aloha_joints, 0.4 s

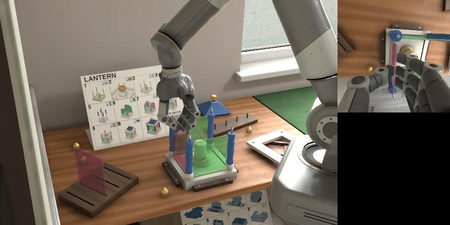R joints 1 21 -11 113 -19 58 108, 516 -108 189, -8 -10 -99, -66 -74 13, 0, tips 0 -11 175, 30 11 177, 0 11 178, -30 11 178. Torso joints 776. Base. Camera 23 922 793, 41 -80 -44, -89 -45 -1
[0.009, 0.371, -0.187, 1.976, -0.325, 1.009, 1.882, 0.00, 0.000, -0.011, 0.175, 0.030, 0.011, 0.177, 0.000, 0.011, 0.178, -0.030, 0.011, 0.178, 0.776, 0.000, 0.000, 0.000]

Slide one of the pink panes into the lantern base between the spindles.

[0.012, 0.376, -0.189, 1.986, -0.319, 0.991, 1.883, 0.00, 0.000, 0.006, 0.167, 0.030, 0.003, 0.174, 0.000, 0.001, 0.174, -0.030, 0.002, 0.174, 0.776, 0.000, 0.000, 0.000]
